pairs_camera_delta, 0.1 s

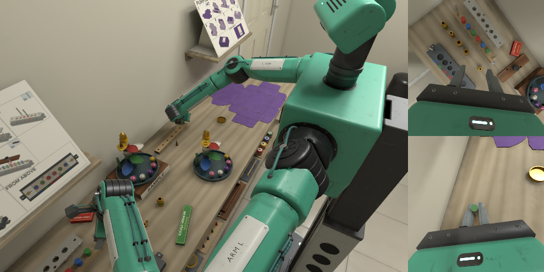R -118 -102 1466, 15 5 99, 98 14 -16, 12. L -306 293 748, -42 72 55, -19 -67 72, 51. Base. Camera 975, 0 -74 -67

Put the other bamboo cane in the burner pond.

R: position x=+0 y=-2 z=-3 rotation rx=+0.0 ry=+0.0 rz=+0.0 grip=-2 | L: position x=+0 y=+0 z=+0 | base forward=+0 left=+0 turn_left=+0.0
